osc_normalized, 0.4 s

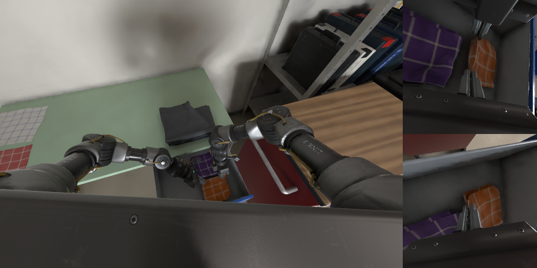R 345 -96 714, -35 -13 -93, -87 -32 37, 4. L 308 4 717, -11 -63 -77, -87 -32 38, 4. Base. Head 3 58. Camera 119 4 1513, 53 3 -85, 5 -100 0

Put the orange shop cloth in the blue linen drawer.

[0.075, 0.023, -0.085, 0.000, 0.000, 0.000, 0.90, 0.074, 0.026, -0.085, 0.000, 0.000, 0.000, 0.97, 0.000, 0.000, 0.000, 0.000, 0.000]
